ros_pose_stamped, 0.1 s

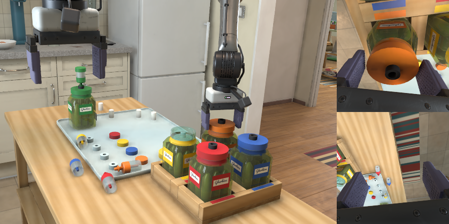R 518 10 1190, 0 0 -100, 0 -100 0, 94. L 329 494 963, 0 0 -100, -27 -96 0, 88. Base. Camera 1127 -144 1330, -82 47 -32, 49 87 4
right_pose: {position: {x: 0.5176, y: 0.0097, z: 1.1902}, orientation: {x: 1.000, y: 0.000, z: 0.000, w: 0.000}}
right_gripper: {position: 0.0940}
left_pose: {position: {x: 0.3286, y: 0.4943, z: 0.9634}, orientation: {x: -0.991, y: 0.136, z: 0.002, w: 0.001}}
left_gripper: {position: 0.0878}
base: {forward: 0.0000, left: 0.0000, turn_left: 0.000}

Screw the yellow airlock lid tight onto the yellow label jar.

left_pose: {position: {x: 0.3260, y: 0.4925, z: 0.9904}, orientation: {x: -0.992, y: 0.127, z: 0.002, w: 0.001}}
left_gripper: {position: 0.0939}
